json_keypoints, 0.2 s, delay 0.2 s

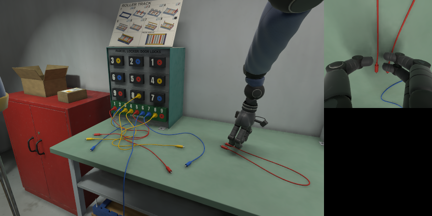R 825 -611 31, 4 10 -99, -92 38 0, 22, tips 0 -23 158, 15 21 160, -15 22 160. Base. Camera -42 -608 464, 86 40 -31, 42 -91 1
{"arm": {"points": [819.9, -623.4, 150.2, 844.4, -619.0, 31.0, 805.6, -602.9, 31.0], "thumb": [0.0, -22.8, 158.5], "index": [15.2, 21.5, 160.1], "middle": [-15.2, 21.9, 160.2]}, "base": [0.0, 0.0, 0.000]}

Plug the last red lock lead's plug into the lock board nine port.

{"arm": {"points": [823.1, -619.4, 140.1, 847.4, -614.8, 20.8, 808.4, -598.8, 20.9], "thumb": [0.0, -22.7, 158.5], "index": [15.2, 21.4, 160.1], "middle": [-15.2, 22.6, 160.4]}}
